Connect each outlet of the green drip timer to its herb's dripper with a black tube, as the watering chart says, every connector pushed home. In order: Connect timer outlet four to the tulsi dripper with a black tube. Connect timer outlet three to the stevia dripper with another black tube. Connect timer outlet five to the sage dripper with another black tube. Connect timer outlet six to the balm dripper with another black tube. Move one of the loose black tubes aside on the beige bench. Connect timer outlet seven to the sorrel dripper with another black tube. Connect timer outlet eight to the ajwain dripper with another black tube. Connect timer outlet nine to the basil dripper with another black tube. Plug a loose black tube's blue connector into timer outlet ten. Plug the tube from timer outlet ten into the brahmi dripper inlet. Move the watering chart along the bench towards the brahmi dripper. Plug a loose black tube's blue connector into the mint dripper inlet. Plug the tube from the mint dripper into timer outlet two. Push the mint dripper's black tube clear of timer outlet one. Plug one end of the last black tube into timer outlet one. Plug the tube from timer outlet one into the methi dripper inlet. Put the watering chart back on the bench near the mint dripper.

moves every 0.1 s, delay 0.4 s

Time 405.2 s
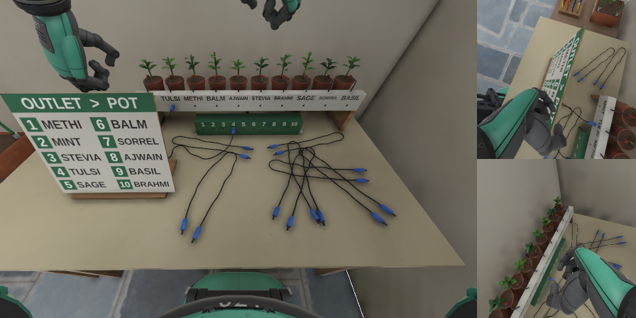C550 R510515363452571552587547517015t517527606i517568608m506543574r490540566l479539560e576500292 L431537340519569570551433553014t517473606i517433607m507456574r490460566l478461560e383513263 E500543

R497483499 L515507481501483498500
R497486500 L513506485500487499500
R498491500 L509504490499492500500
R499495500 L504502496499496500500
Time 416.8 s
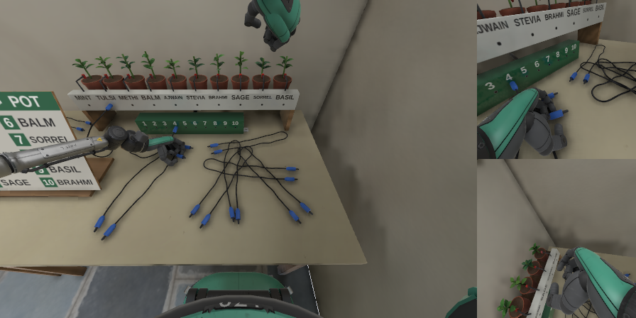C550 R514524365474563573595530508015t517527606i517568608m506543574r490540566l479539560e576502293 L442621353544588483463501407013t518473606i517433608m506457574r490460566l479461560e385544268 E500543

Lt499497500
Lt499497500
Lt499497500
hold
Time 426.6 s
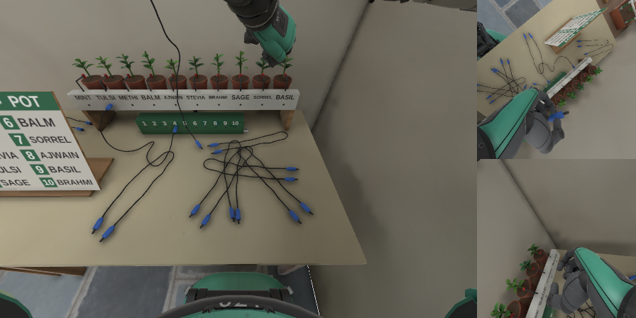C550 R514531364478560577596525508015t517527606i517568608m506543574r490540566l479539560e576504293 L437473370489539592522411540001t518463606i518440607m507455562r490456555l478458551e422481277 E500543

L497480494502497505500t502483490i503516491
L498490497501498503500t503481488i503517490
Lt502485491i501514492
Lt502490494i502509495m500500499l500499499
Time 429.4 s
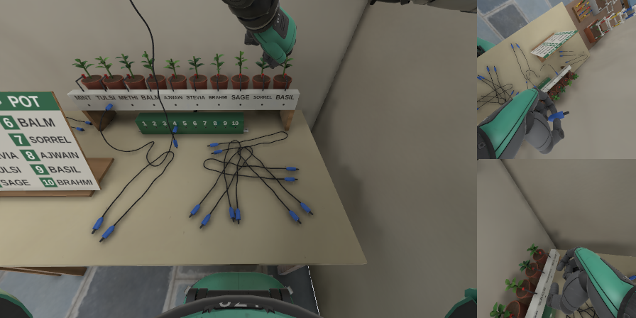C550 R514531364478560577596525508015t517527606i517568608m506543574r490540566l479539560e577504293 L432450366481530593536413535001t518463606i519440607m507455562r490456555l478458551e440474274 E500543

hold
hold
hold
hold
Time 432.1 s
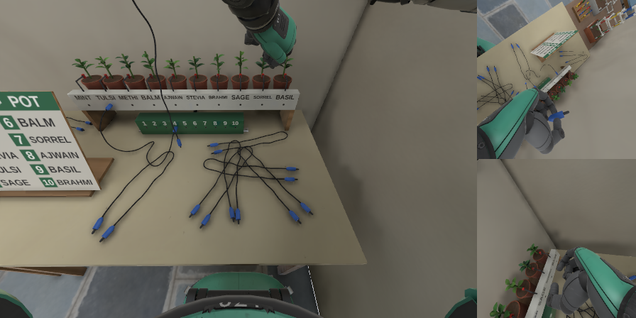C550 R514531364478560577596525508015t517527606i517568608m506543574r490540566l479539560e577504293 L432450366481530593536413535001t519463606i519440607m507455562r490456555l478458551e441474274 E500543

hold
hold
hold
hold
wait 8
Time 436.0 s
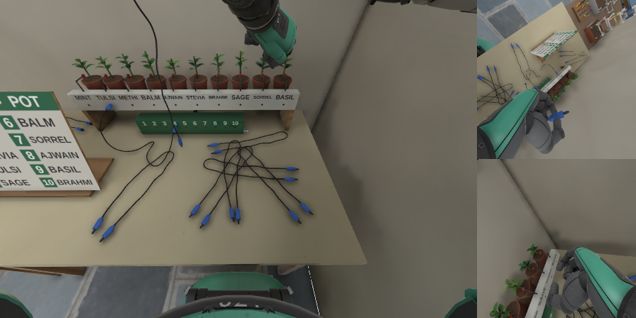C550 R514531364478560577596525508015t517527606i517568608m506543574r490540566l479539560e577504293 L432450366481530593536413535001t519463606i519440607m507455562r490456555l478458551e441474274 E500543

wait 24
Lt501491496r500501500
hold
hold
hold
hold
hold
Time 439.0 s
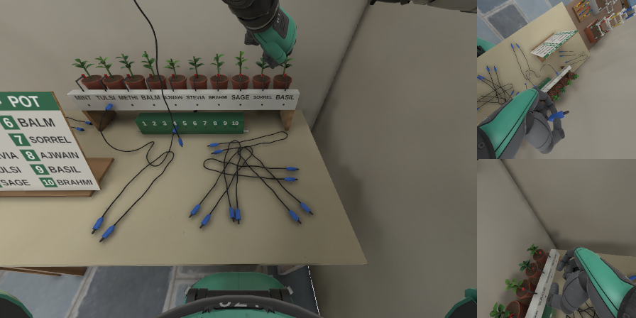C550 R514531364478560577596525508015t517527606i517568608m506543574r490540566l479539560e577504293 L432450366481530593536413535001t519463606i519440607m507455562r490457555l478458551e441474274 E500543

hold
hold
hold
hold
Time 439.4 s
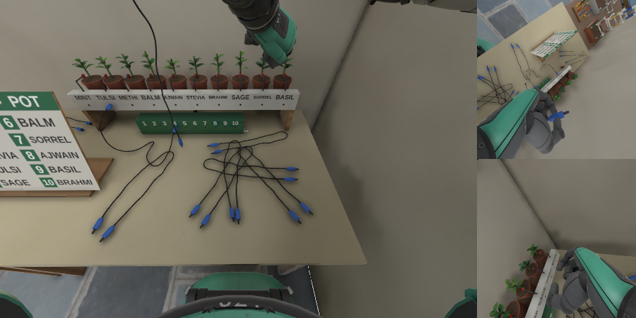C550 R514531364478560577596525508015t517527606i517568608m506543574r490540566l479539560e577504293 L432450366481530593536413535001t519463606i519440607m507455562r490457555l478458551e441474274 E500543

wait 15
R502499501 L502499500500501500500
R503498502500501500500 L504499501500502500500
R504497504499501500500 L506499501500503501500
R504497505 L507498500500504501500
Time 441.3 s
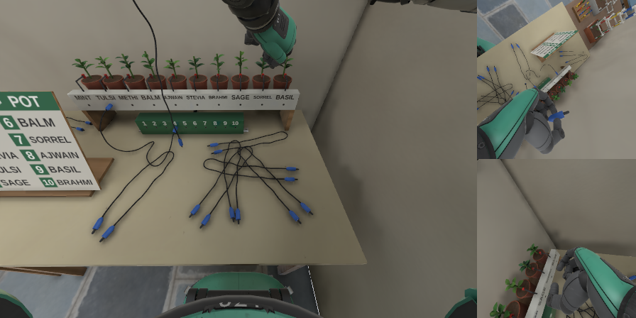C550 R514531364478560577596525508015t517527606i517568608m506543574r490540566l479539560e577504293 L432450366481530593536413535001t519463606i519440607m507455562r490457555l478458551e440474274 E500543

R505497506498500500500 L508498500501505500500
R506496507497500500500 L509498500501506500500
R508496508497501500500 L510498500501507500500
R509496508497501500500 L511497501500508500500
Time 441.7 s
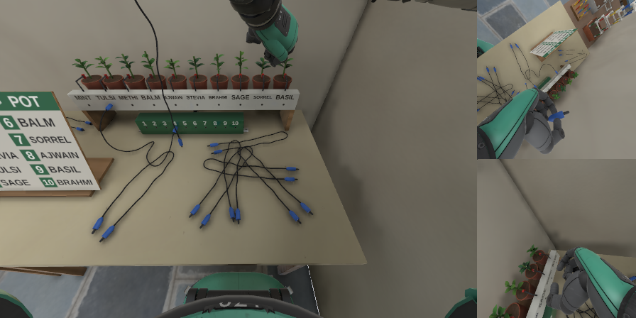C550 R516530365478561576596525507015t517527606i517568608m506543574r490540566l479539560e577504293 L434450366484530594538414534001t519463606i519440607m507455562r490457555l478458551e441474275 E500543

R510495509497501500500 L512497501501509500500
R511494509496500501500 L515497501501511501500
R513494510495500501500 L515497501501512501500
R514494511495500501500 L516497501501512501500
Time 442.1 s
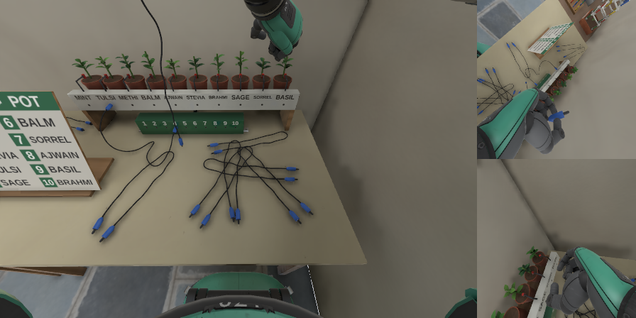C550 R519529368479564574597526505015t517527606i517568608m506543574r490540566l479539560e577504293 L438449366492529595541413530001t519463606i519440607m507455562r490457555l478458551e438474274 E500543

R516494512495500501500 L518497502502513500500
R518493513495500501500 L520497502502515500500
R519493514495500501500 L521496502502515500500
R519493513495500501500 L520497501501515500500
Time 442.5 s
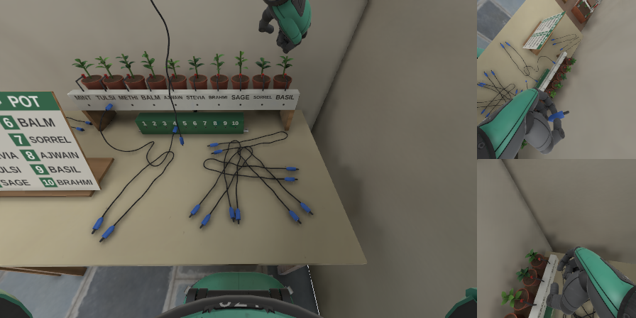C550 R523528372479569570596527503015t517527606i517568608m506543574r490540566l479539560e578504293 L445448367507528596546414522001t519463606i519440607m507455562r490457555l478458551e436473273 E500543

R518494512495500501500 L519497501501514500500
R517494510496500501500 L517497501502513500500
R515495509496500501500 L516498501502512500500
R515495508497500501500 L514498501501511500500
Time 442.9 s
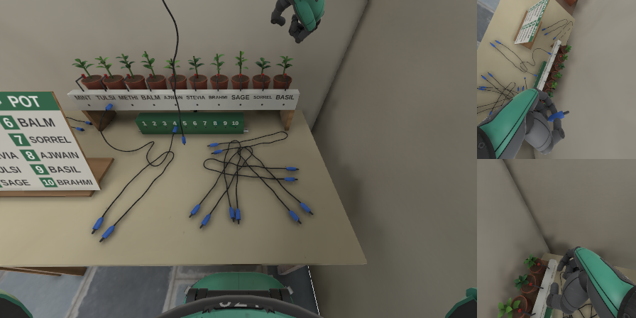C550 R531525378477574564596529501015t517527606i517568608m506543574r490540566l479539560e578503292 L454447368526525593549413510001t519463606i519440607m507455562r490457555l478458551e434474273 E500543

R514496508497500501500 L513498500501510500500
R513497507497500501500 L513498500501509500500
R511497506497500501500 L511499500501507500500
R510497505 L510499500501506500500
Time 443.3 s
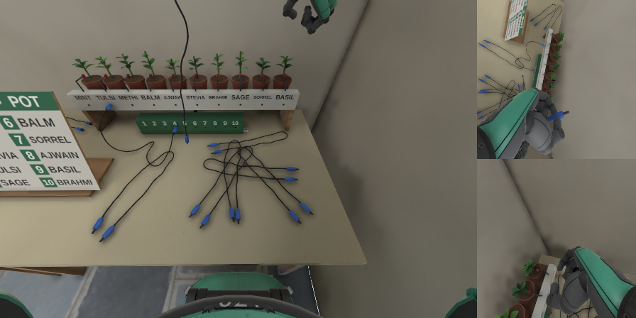C550 R538523382476578559595530499015t517527606i517568608m506543574r490540566l479539560e578503292 L462446368543524587550414499001t519463606i519440607m507455562r490457555l478458551e433474274 E500543

R509497504499499501500 L508499500501506499500
R508498503499499501500 L507499500501505499500
R507498502 L505499500500503500500
R505498502499500500500 L505500499500502500500
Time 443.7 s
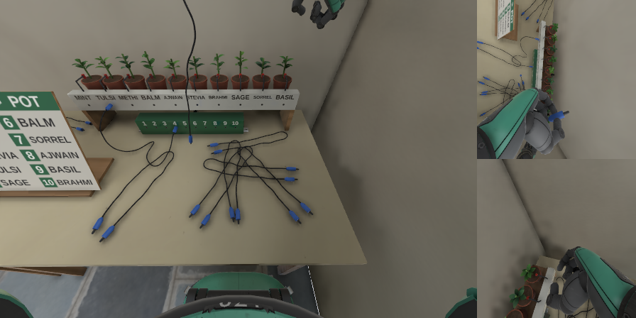C550 R543522384475580555595532497015t517527606i517568608m506543574r490540566l479539560e577503293 L467445368553523582550414492001t519463606i519440607m507455562r490457555l478458551e434475274 E500543

hold
hold
L499499500
hold
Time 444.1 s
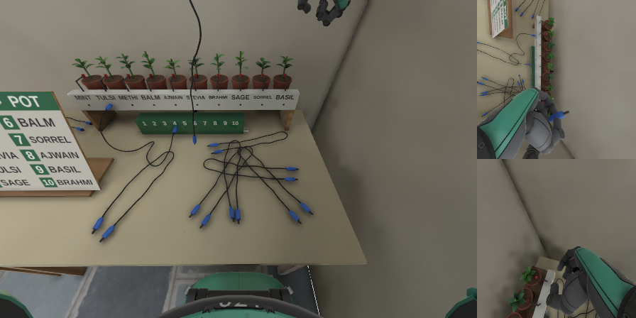C550 R546522386473580553595533498015t517527606i517568608m506543574r490540566l479539560e577503292 L470445368558522578549414488001t519463606i519440607m507455562r490457555l478458551e435475275 E500543

hold
hold
hold
L500500499
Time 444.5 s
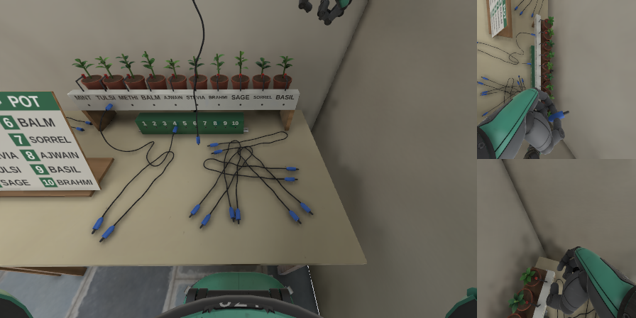C550 R546522386474581553595532498015t517527606i517568608m506543574r490540566l479539560e577502293 L471445368559522578548413488001t519463606i519440607m507455562r490457555l478458551e435475275 E500543

hold
L500500499
hold
hold
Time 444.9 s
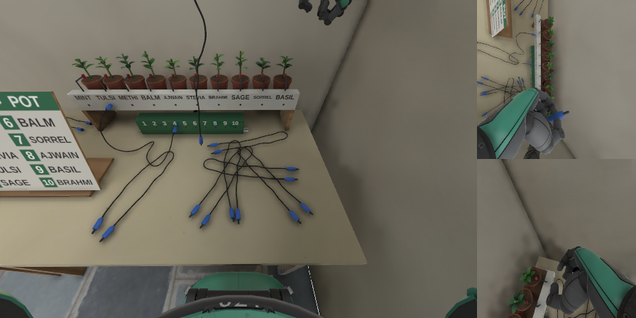C550 R546522386474581553595532498015t517527606i517568608m506543574r490540566l479539560e577502293 L471445368559522578548413488001t519463606i519440607m507455562r490457555l478458551e435475275 E500543

hold
hold
hold
B500506500
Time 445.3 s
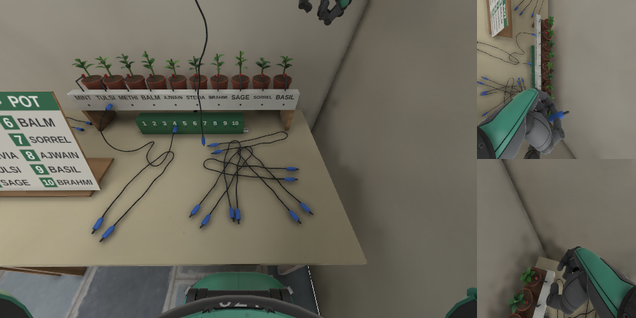C550 R546522386474581553595532498015t517527606i517568608m506543574r490540566l479539560e577502293 L471445368559522578548413488001t519463606i519440607m507455562r490457555l478458551e434475275 E500543

B501516500
B503529500
B504540501
B504550501
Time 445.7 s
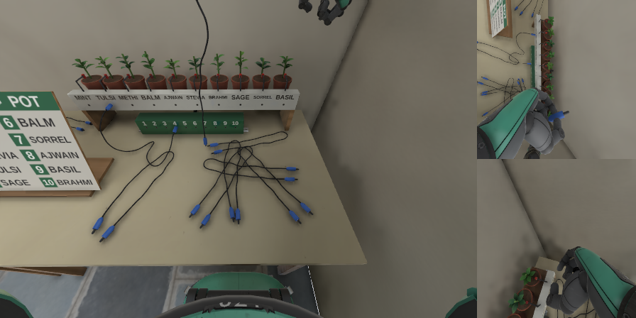C550 R546522386474581553595533498015t517527606i517568608m506543574r490540566l479539560e577502293 L471445368559522578549413488001t519463606i519440607m507455562r490457555l478458551e434475275 E500543

B505556500
Lt501490494 B506560500
L501499499 B506560500
B505558500
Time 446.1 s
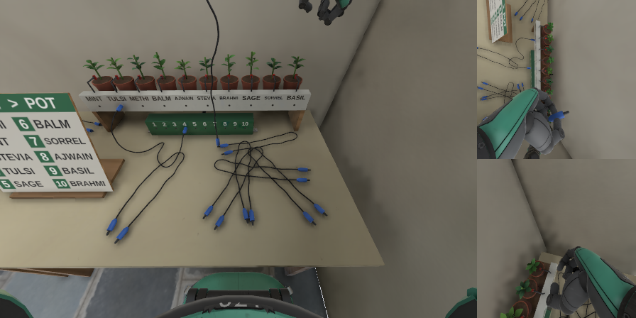C550 R546522386473580553594533498015t517527606i517568608m506543574r490540566l479539560e579502292 L471445368558522578549414488001t519463606i519440607m507455562r490457555l478458551e436475275 E500543

R501500500 B504553501
B504546501
B503536500
B502524500
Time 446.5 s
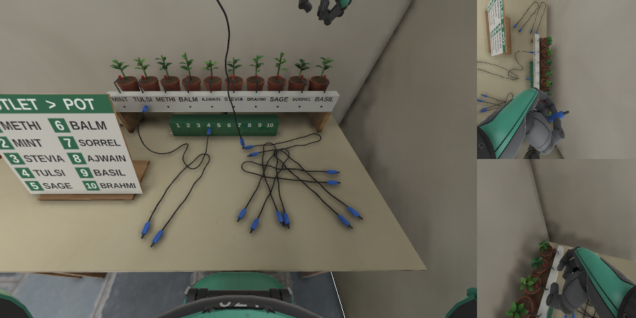C550 R546522386474581553595532498015t517527606i517568608m506543574r490540566l479539560e580502292 L471445368559522578548413488001t518463606i519440607m507455562r490457555l478458551e438475275 E500543

B501511500
hold
hold
hold
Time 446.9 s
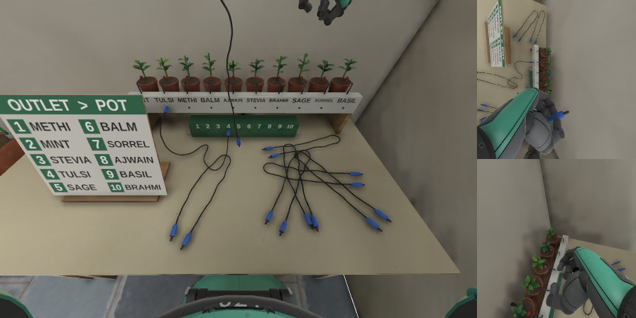C550 R547521386474581553595532498015t517527606i517568608m506543574r490540566l479539560e579502292 L471445368559521578548413488001t518463606i519440607m507455562r490457555l478458551e437475275 E500543

hold
hold
hold
hold
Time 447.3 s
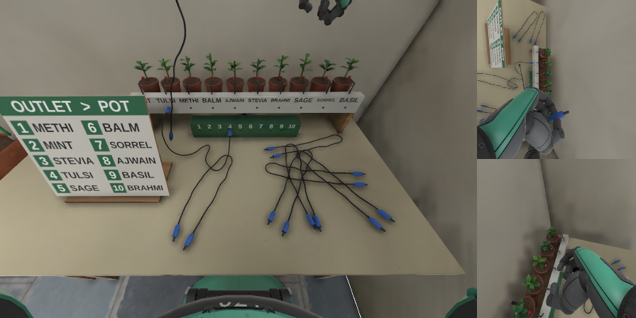C550 R547522386474581553594533498015t517527606i517568608m506543574r490540566l479539560e576502293 L471445368559522578549414488001t518463606i519440607m507455562r490457555l478458551e434475275 E500543

hold
hold
hold
hold
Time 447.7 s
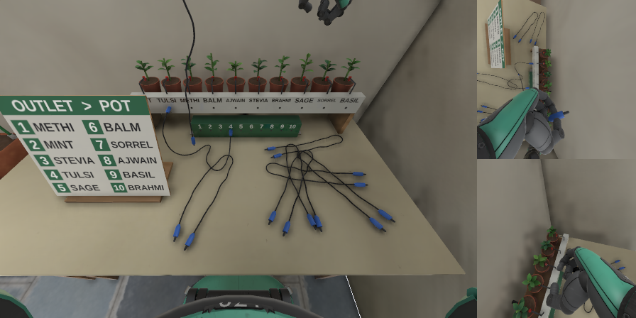C550 R546522386474581553595532498015t517527606i517568608m506543574r490540566l479539560e577502293 L471445368559521578548413488001t518463606i519440607m507455562r490457555l478458551e435475275 E500543

hold
hold
R502500499 L503499498
R504500499 L506499497500501501500
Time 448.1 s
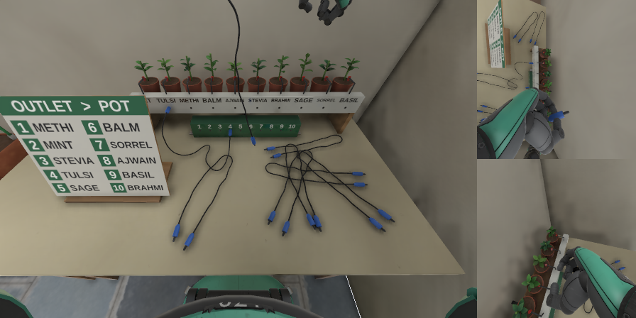C550 R546522386474581553595532498015t517527606i517568608m506543574r490540566l479539560e577502293 L471445368559522578548413488001t518463606i519440607m507455562r490457555l478458551e435475275 E500543

R506500499 L509499496501502501500
R509500499500500501500 L512499495501502501500
R511500498500499502500 L514499494501503502500
R513500498 L518498493501504503500
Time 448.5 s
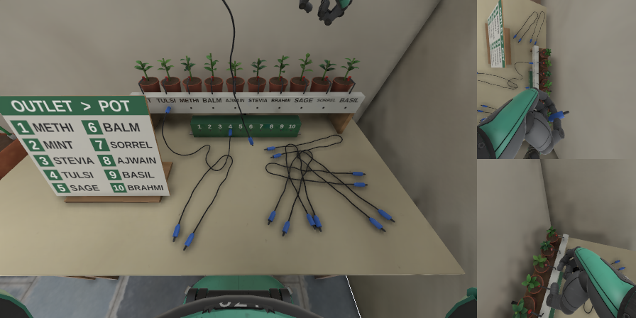C550 R547522386474581553595532498015t517527606i517568608m506543574r490540566l479539560e577502292 L472445368559522578549413488001t518463606i519440607m507455562r490457555l478458551e435475275 E500543

R515500497499499502500 L522498492502505504500
R517500497499499502500 L524498490502506504500
R519500497500499503500 L526498489503507504500
R521501497500499503500 L529498488503508505500
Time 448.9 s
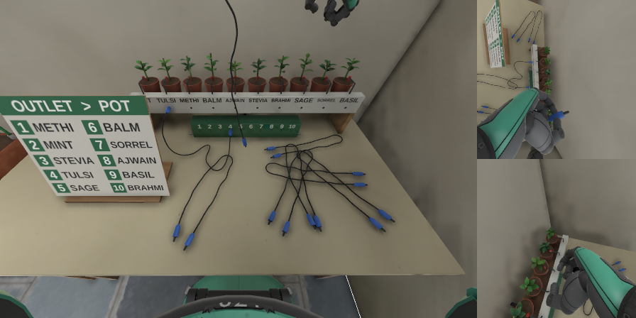C550 R551522385472580553594534499015t517527606i517568608m506543574r490540566l479539560e580503292 L477445366561522576550415484001t518463606i519440607m507455562r490457555l478458551e435475275 E500543

R523501496499498503500 L532498487504509506500
R525501495499498503500 L535497486505510506500
R527501495500498504500 L538497484506511506500
R530501495500498505500 L541497483506511506500
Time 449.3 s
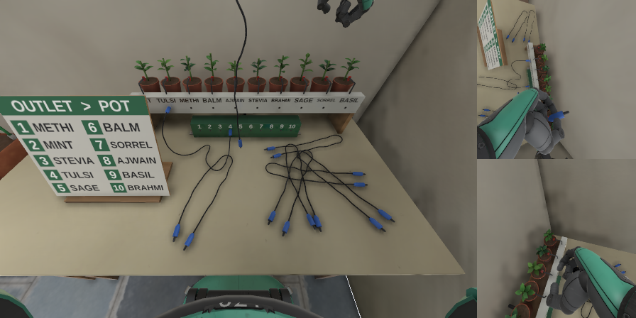C550 R558522384468579552593537499015t517527606i517568608m506543574r490540566l479539560e586504290 L488444362566523571554419477001t518463606i519440607m507455562r490457555l478458551e437474274 E500543

R532501494499498505500 L544498482507512507500
R534502494499498505500 L547498481508513507500
R534502494499498504500 L547498481508513506500
R533502494499498504500 L545499481508513505500
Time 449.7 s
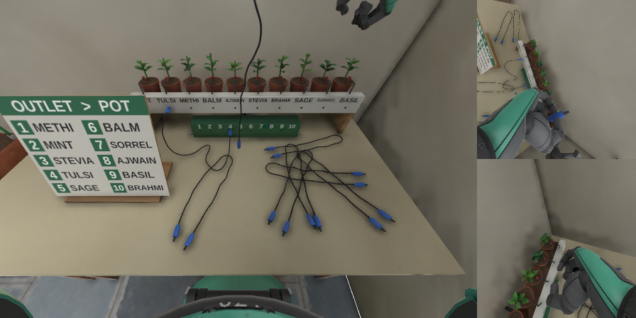C550 R568523383463578550591542502015t517527606i517568608m506543574r490540566l479539560e593506286 L503444356574525563556426463001t518463606i519440607m507455562r490457555l478458551e441473273 E500543

R530502493500498504500 L539500481509512505500
R529502493500499504500 L533501482509512504500
R525501493500499504500 L527502482508511504500
R523502493499498503500 L521504484507509504500
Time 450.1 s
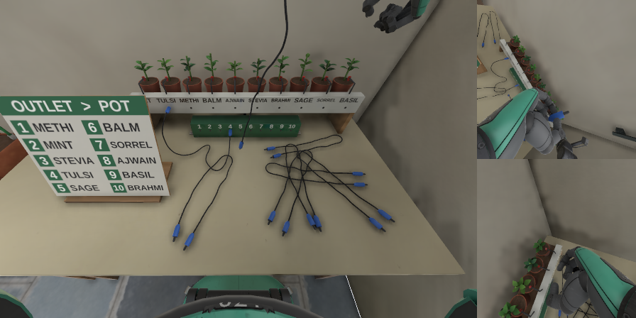C550 R582524380456576547588548504015t517527606i517568608m506543574r490540566l479539560e601509281 L523443348582526551555437445001t518463606i519440607m507455562r490457555l478458551e447472272 E500543

R521503493499498502500 L515505485506507504500
R519503493500499502500 L509507486506506504500
R515502493500499502500 L503508486505504504500
R513502492 L497510487504503504500
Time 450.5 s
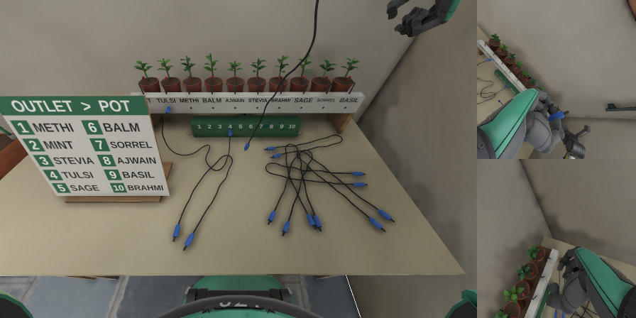C550 R593525377450573546584554505015t517527606i517568608m506543574r490540566l479539560e606511277 L537444340587527541549448430001t518463606i519440607m507455562r490457555l478458551e449472272 E500543

R511502492 L491511488503501505500
R509503492 L485512489503500505500i501510495
R505502493 L479513489502499505500
R503502493 L473514491501497506500i502509495
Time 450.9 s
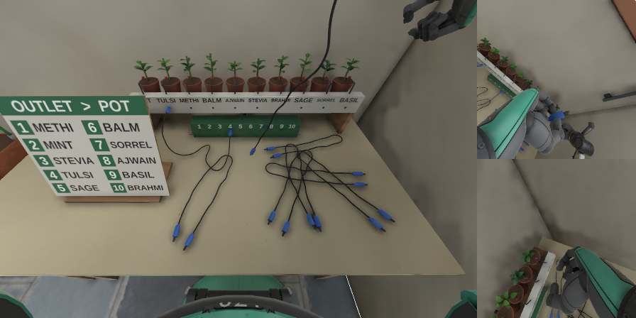C550 R601526374447572544582556507015t517527606i517568608m506543574r490540566l479539560e610513274 L540447334588529537546457423001t518463606i519440607m507455562r490457555l478458551e446472272 E500543

R500502493 L466515492500496506500t501487493i502511494e471499492
R498503492500499499500 L460516492499495506500t502485492i503513493
R496503492500499498500 L455517493498494507500t502483490i503515491
R494503492500500498500 L452519494498493507500t503481488i503517489
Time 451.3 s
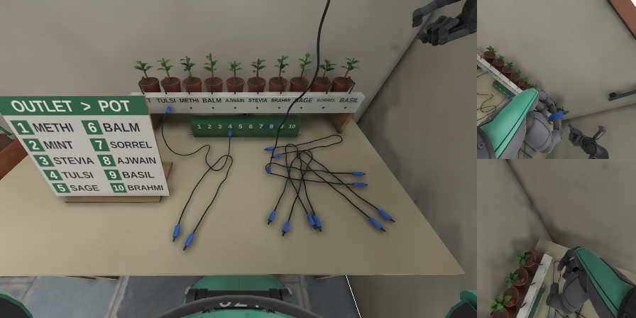C550 R604527371447572544582556507015t517527606i517568608m506543574r490540566l479539560e613514271 L533453329586533538549463421001t518463606i518440607m507455562r490457555l478458551e436472272 E500543

R494503493 L452519494498493507500t503480486i501519487
R494503493500500499500 L452520494497493507500i502519488
R495503493500500498500 L452521495496493507500
R495503493 L453521495496493507500e471511487
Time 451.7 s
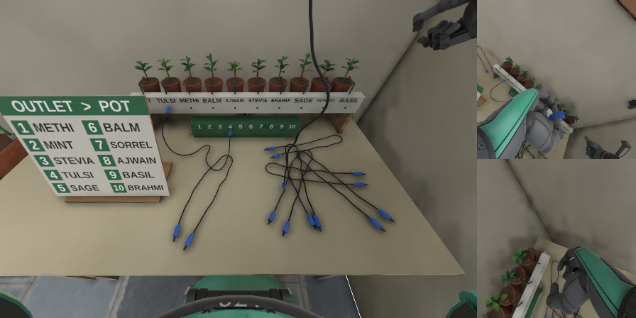C550 R604529368448573544583555507015t517527606i517568608m506543574r490540566l479539560e615516268 L516460326579541545559467426000t518462606i521440607m507455562r490457555l478458551e423473269 E500543

R494502493500500499500 L454522495496494507500e472512486
R494502493500500499500 L454523494495494507500
R495502493 L455525494495494507500
R495503493500500499500 L456526495494494507500
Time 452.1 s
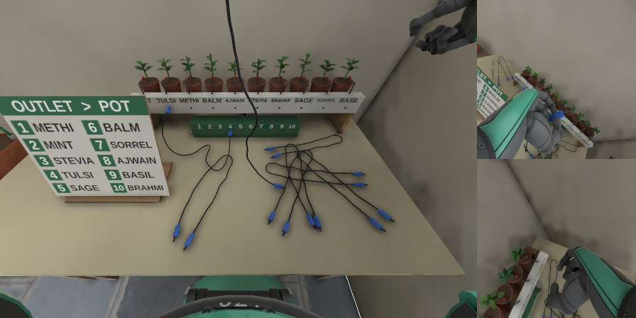C550 R601530365450574545585552507015t517527606i517568608m506543574r490540566l479539560e617517265 L495470324570550551569471434000t519462605i519440607m507455562r490457555l478458551e409478265 E500543

R495503494500500498500 L458528495494495507500
R495502494 L460530495493496507500
R495502495 L462532495493497507500
R495502495500500499500 L463533496492497507500e482519487
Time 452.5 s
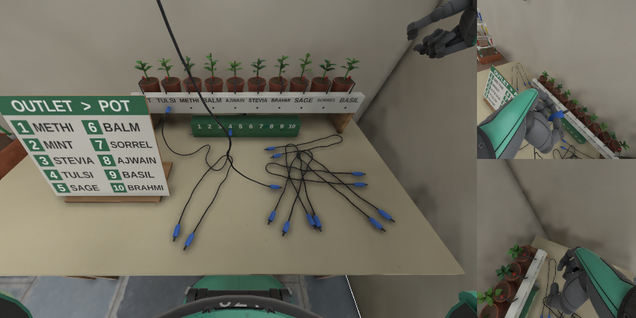C550 R599531362451575545585551507015t517527606i517568608m506543574r490540566l479539560e618517263 L476480322561559553577474442000t519462605i519440607m507455563r490457555l478458551e397484259 E500543

R496502495 L465535496491498507500
R497501495500500499500 L468536496491499507500
R497501496 L471537496491499507500
R496501496 L474536497491499506500
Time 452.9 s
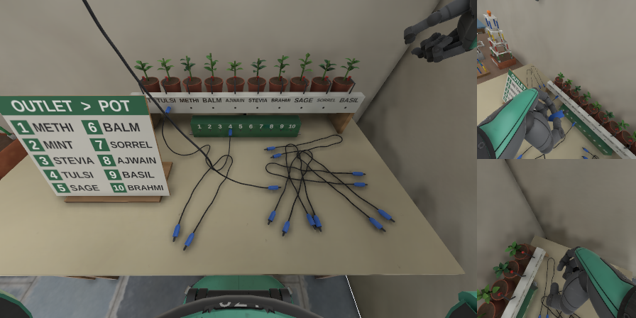C550 R597532360453576545586550507015t517527606i517568608m506543574r490540566l479539560e619518262 L459494320552569550582476448000t519462605i519440607m507455563r490457555l478458551e387494254 E500543

R497502497500500499500 L476534497492499506500
R498501497 L479532497492500506500
R498501497 L482530498493500505500
R498500497 L484528498493500505500
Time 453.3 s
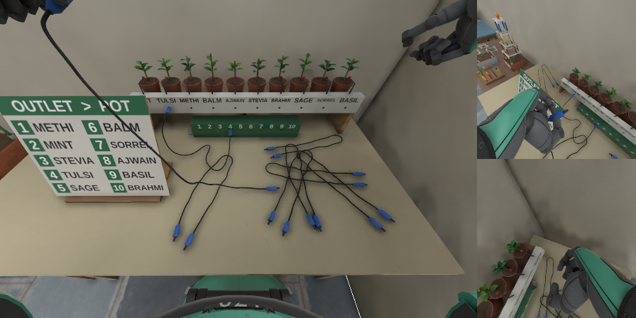C550 R596533358454576545587549507015t517527606i517568608m506543574r490540566l479539560e620519261 L445509318544579542585477453000t519462605i519440607m507455563r490457555l478458551e380503249 E500543

R498501498 L486526498493501505500t502482489i503518489
R499501498 L489523499494501504500t502482488
L491521499495501504500t502485491i503515491r499499500
R499500499500500499500 L493519499495501504500t501490494i501511494m500499499r499499499l500499499
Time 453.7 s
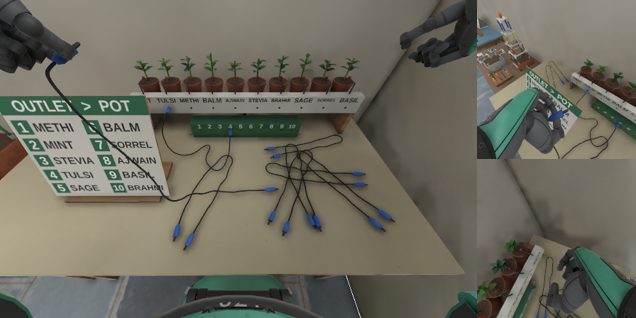C550 R595533357455577545588548507015t517527606i517568608m506543574r490540566l479539560e620519260 L436523316538586533587479455000t519462605i519440607m507455563r490457555l478458551e376511246 E500543

R499500499 L495515499496501503500t501492496i502509496m500500499
R499500499 L495512500497500502500
L496510500498500502500r500500501l500500501
L498507499498500501500
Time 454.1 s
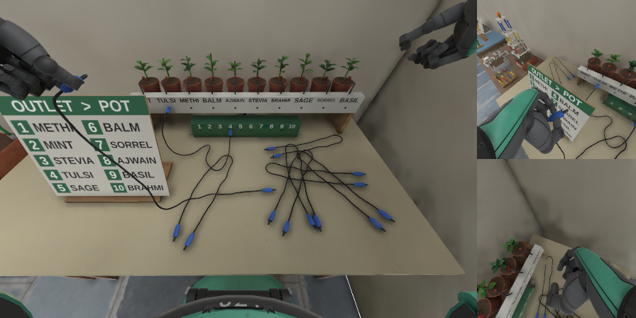C550 R594534357455577545588548507015t517527606i517568608m506543574r490540566l479539560e621519259 L432533315533591524587480456000t519462605i518440607m507455562r490457555l478458551e375515244 E500543

L499503499
hold
hold
L500500500
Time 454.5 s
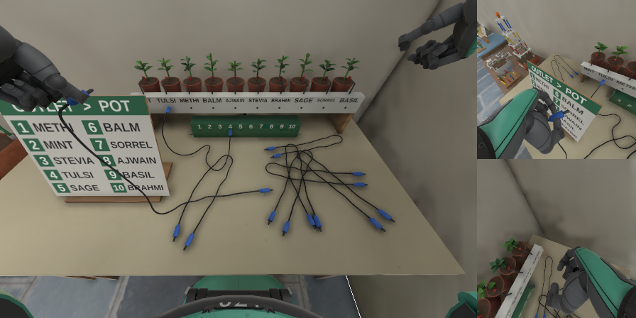C550 R594534356455577545588547507015t517527606i517568608m506543574r490540566l479539560e621519259 L430538315530593520588481456000t519463606i519440607m507455562r490456555l477458550e374517244 E500543

hold
hold
R494500494499500501500 L502499499
R488502488498499502500 L503498498
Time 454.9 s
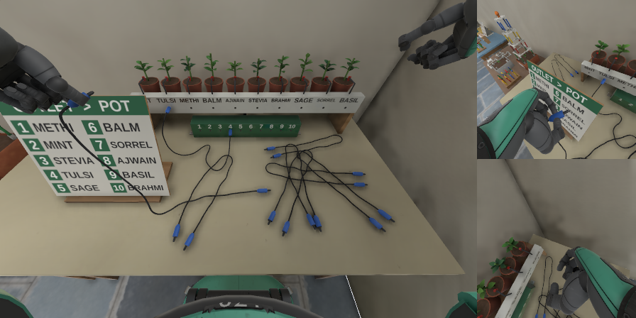C550 R594534356455577545588547507015t517527606i517568608m506543574r490540566l479539560e621519259 L429539315530593520588481456000t519463606i519440607m507455562r490456556l477458551e374517244 E500543

R478503479496498503500 L506498497500501499500e502494500
R469505471493497504500 L509497497499501498500
R464506466492497505500e501497495 L510497497499501498500
R462506466492498505500 L509497498499502498500
R461507466493499504500 L509497499499502497500
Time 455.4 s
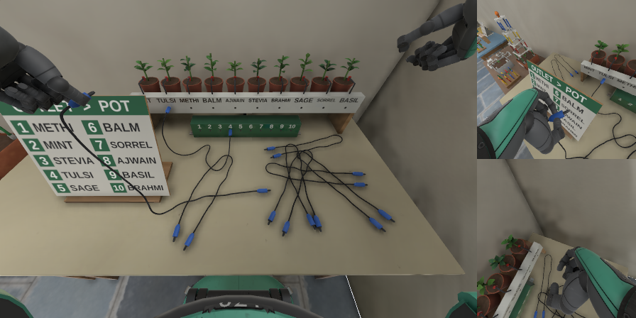C550 R591534354454577544587548507015t517527606i517568608m506543574r490540566l479539560e621519258 L430539315530593520588481456000t519463606i519440607m507455562r490456556l477458551e374517244 E500543

R460507467493500504500 L509498499499502496500
R459508468493501504500 L508498500499501496500
R458508468493503503500 L507498500498501496500
R457509469493505503500 L507499501498502496500
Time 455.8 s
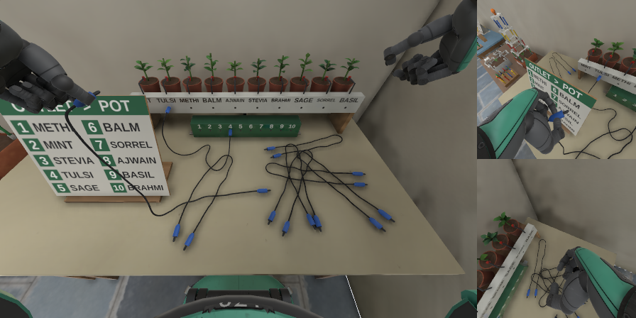C550 R577537341448578536584554505015t517527606i517568608m506543574r490540566l479539560e622519256 L434538314533593518586478455000t519463606i519440607m507455562r490456556l477458551e375514245 E500543

R457510470494507502500e491490514 L507499502498503496500
R456511471494509501500e487489520 L506500503498502496500
R456512472494511500500e483488525 L505500504497502495500
R456515474495514499500 L504501504497502494500
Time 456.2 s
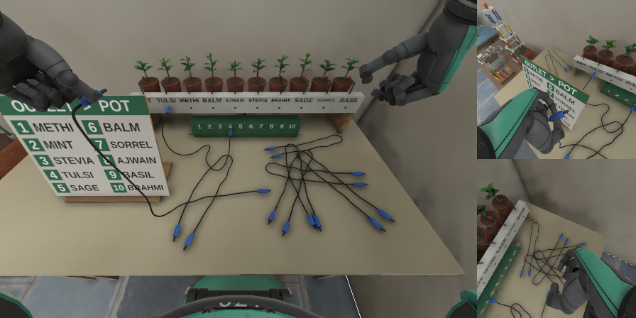C550 R560540327445578530581558498015t517527606i517568608m506543574r490540566l479539560e621518258 L438537314539591515584472454000t519463606i519440607m507455562r490456556l477458551e376513246 E500543

R456516477495517498500 L503501505497502494500
R459518480495518497500 L502502505497502495500
R464518485496518497500 L501502505497503495500
R469518489497518496500 L501502505497502495500
